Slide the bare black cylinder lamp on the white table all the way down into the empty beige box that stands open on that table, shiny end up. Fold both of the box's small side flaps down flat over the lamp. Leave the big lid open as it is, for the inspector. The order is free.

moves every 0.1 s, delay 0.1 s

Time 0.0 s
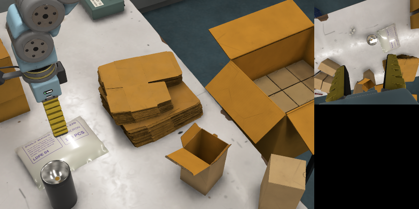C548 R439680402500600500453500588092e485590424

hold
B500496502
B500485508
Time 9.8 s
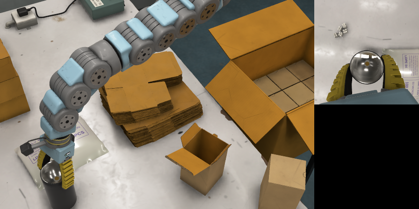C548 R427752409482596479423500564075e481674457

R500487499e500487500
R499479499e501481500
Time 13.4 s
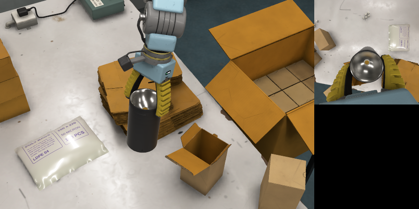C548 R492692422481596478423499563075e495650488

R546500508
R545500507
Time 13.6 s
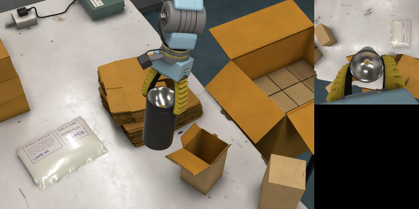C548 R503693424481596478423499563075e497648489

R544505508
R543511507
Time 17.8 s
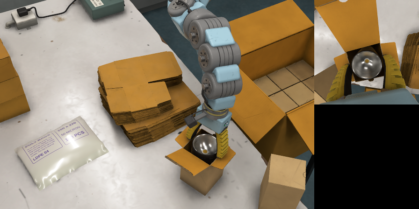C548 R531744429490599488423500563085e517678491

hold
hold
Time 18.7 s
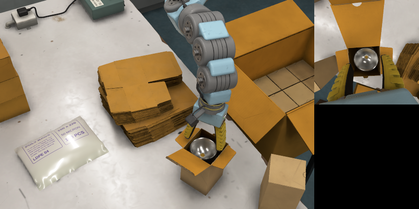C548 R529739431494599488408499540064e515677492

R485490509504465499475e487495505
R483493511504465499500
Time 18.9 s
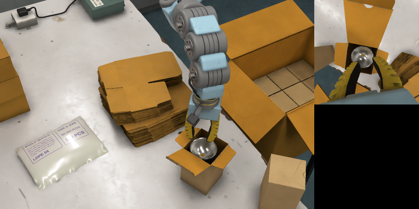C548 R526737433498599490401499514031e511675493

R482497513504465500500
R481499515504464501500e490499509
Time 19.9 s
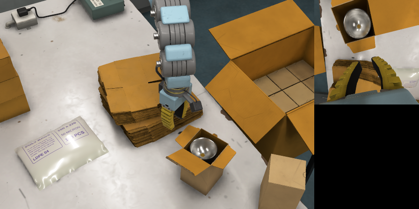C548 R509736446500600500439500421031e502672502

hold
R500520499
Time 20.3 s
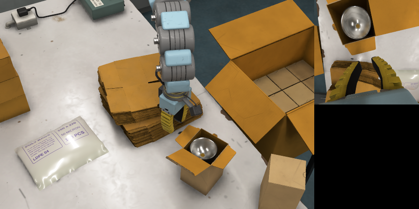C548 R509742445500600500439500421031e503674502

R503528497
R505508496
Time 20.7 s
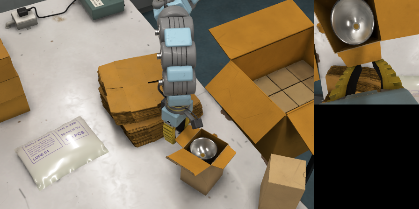C548 R511750444500600500438500421031e507681500

R507480494
R509481493
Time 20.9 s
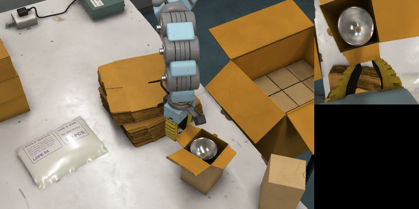C548 R512745443500600500438500421031e506679500

R511482491e501490489
R513486489
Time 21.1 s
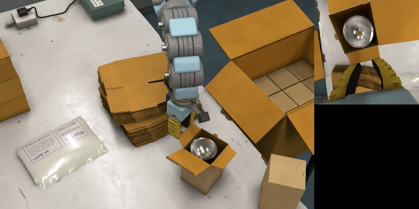C548 R515741441500600500438500421031e507677498

R516490486
R519498486
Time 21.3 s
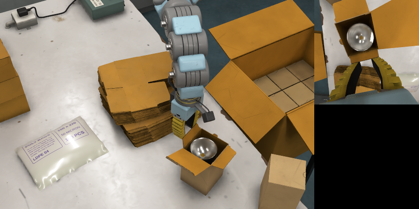C548 R518738439500600500438500421031e507675496

R519504486e510499484
R518509487e510499484
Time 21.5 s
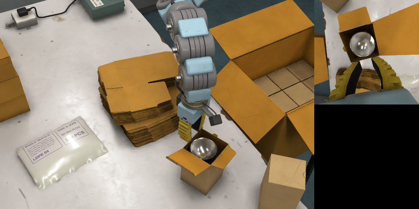C548 R522738435500600500438500421031e510676492

R516511487e511502486
R513512490
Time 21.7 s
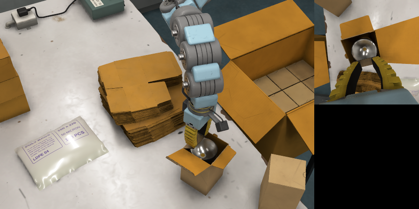C548 R526741432500600500438500421031e512675488

R510508493
R507498496
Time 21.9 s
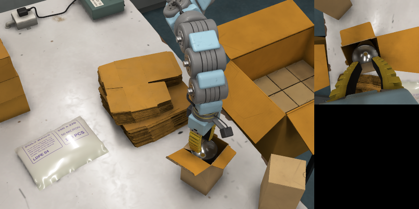C548 R528743430500600501438501421031e514676486

R506489496
R513489490
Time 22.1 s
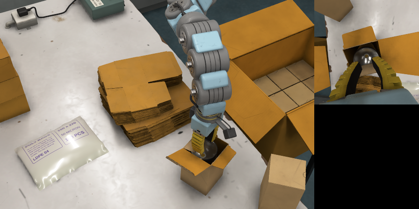C548 R530742429500600500438500422031e515677484

R523493482
R533494474
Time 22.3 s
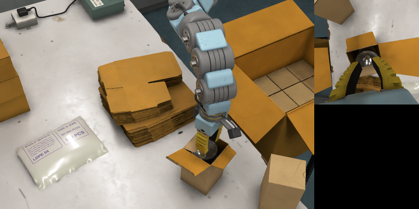C548 R533740427500600500438500422031e517676482

R538494470e531496466
R536499472e529492470
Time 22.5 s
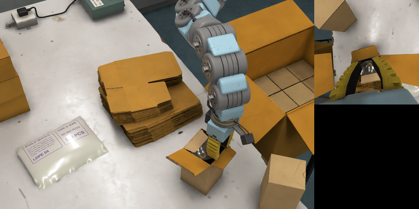C548 R541739420500600500438500421031e522676476

R529505478e527496477
R518516486
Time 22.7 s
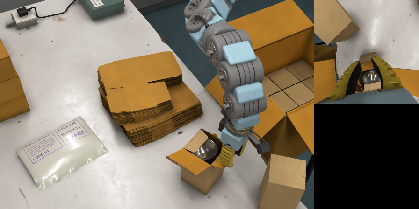C548 R549739414500600501438501421031e529674469

R508525494
R499530501
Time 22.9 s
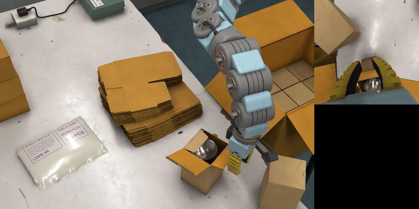C548 R552743412500600501438501421031e534675466

R496526503
R493508504
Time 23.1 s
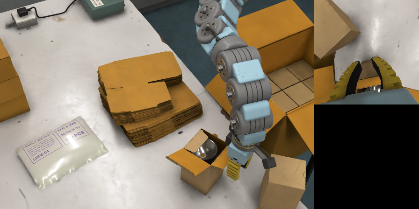C548 R552750412500600501438501421031e536679466

R492490506
R491480505
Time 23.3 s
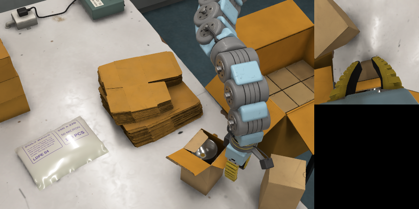C548 R551750413500600500438500422031e536680467

R492479506
R490481507
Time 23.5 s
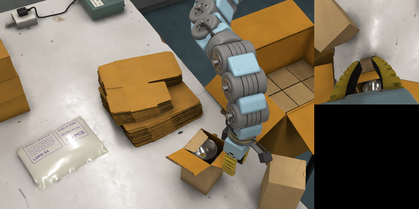C548 R549745414500600500438500421031e533678468

R489484508e485488506
R486488511
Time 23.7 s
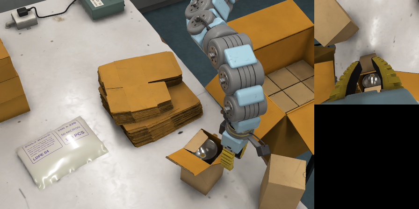C548 R547741416500600499438499421031e530676470

R482491514
R481498515
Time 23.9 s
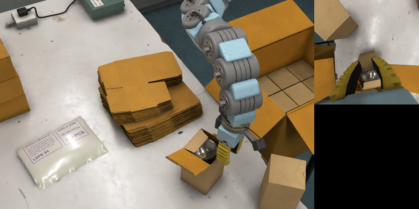C548 R544738418500600499438499422031e526674472

R481504514
R481509514
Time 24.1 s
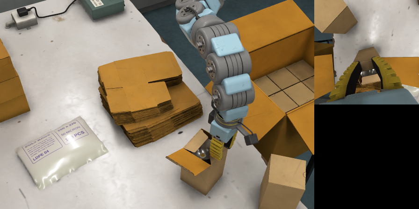C548 R540738422500600500438500421031e522673475

R481512514
R483512513
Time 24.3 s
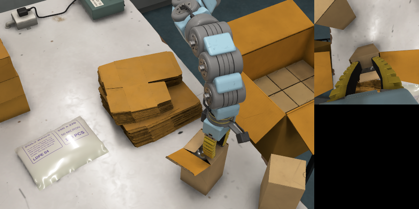C548 R536741425500600500438500421031e519674478

R486510511
R492506506
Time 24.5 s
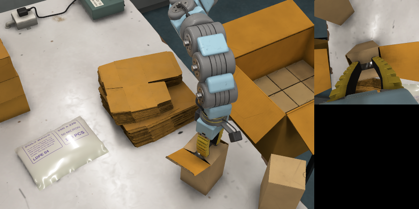C548 R532743427500600500438500421031e517675481

hold
hold
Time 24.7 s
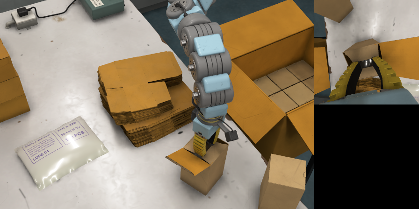C548 R531744429500600500438500421031e516676483

R500500500
R500498500
R500490500
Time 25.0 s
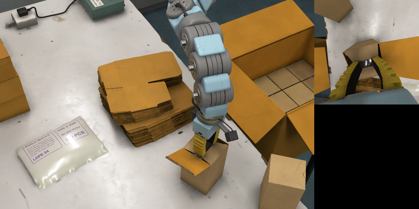C548 R531744428500600500438500421031e516676483

R500479500500500500540
R500467500500500500540
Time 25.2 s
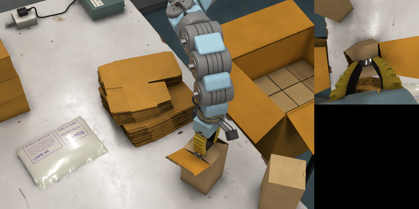C548 R531742428500600500438500421031e516675483

R500459500501500500540
R499463499501500499536
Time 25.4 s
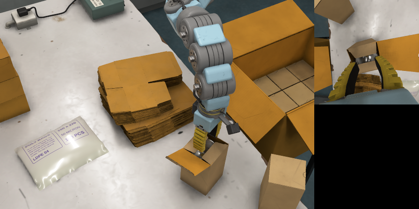C548 R531735429499600499438499421056e514671483

R499473499
R500487501
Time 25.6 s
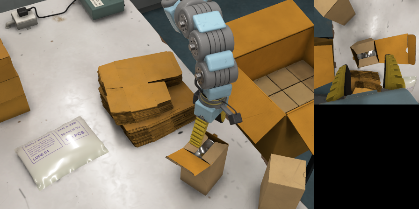C548 R531726428500600499438499422092e512667482

hold
hold
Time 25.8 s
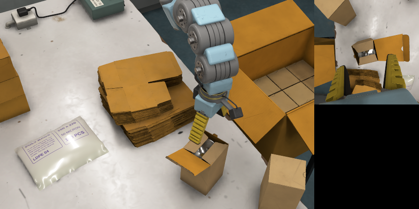C548 R531723428500600499438499421092e511666482

hold
hold
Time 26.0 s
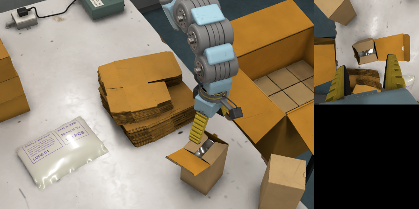C548 R531723429500600500438500422092e511666481

hold
hold
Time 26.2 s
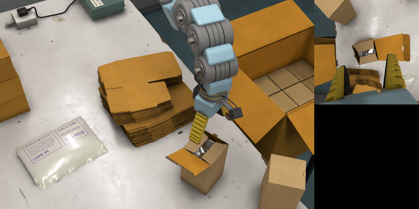C548 R531723429500600500438500421092e511666481

hold
hold
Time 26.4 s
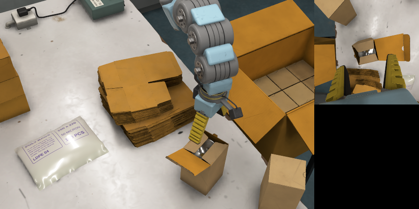C548 R531723429500600500438500421092e511666481

hold
hold
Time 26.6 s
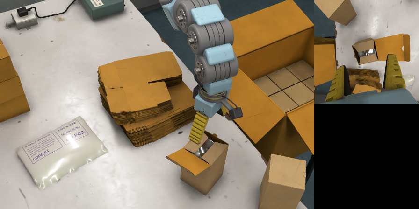C548 R531723429500600500438500421092e511666481

hold
hold
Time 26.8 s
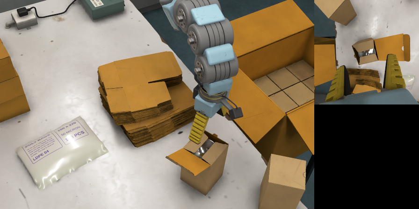C548 R531723429500600500438500421092e511666481

done
